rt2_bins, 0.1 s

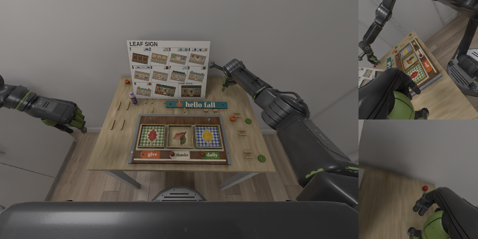R 702 -268 847, 0 1 -100, 86 -51 0, 31, tips 15 24 124, 24 70 125, 6 70 125, -10 41 66, -21 39 60. L 319 357 998, 0 0 -100, 1 100 0, 18, tips 15 -23 124, 15 -70 125, 6 -43 74, -10 -40 66, -21 -39 60. Base. Head 0 56. Camera 90 5 1405, 56 0 -83, 0 -100 0

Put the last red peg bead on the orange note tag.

0 130 127 126 128 128 128 174 128 128 128 128 128 128 128 128 128 128 128 128 128 128 128 130 127 128 128 128 128 207 128 128 128 128 128 128 128 128 128 128 128 128 128 128 128 132 125 128 128 128
